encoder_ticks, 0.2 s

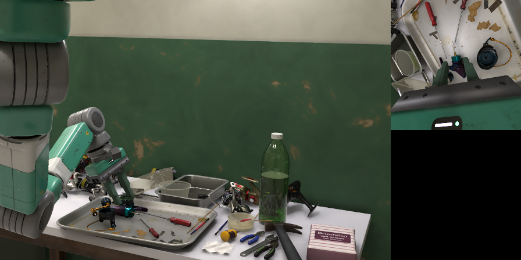R joints -52 29 35 95 -43 -106 -73, 506 135 819, 24 -36 -90, -92 21 -33, 36. Torso joints 117. Camera -611 -563 1236, 90 39 -17, 41 -91 3
1460,2374,2451,3128,1564,844,1221,36,117

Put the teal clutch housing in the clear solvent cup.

1465,2366,2458,3110,1574,869,1227,36,117
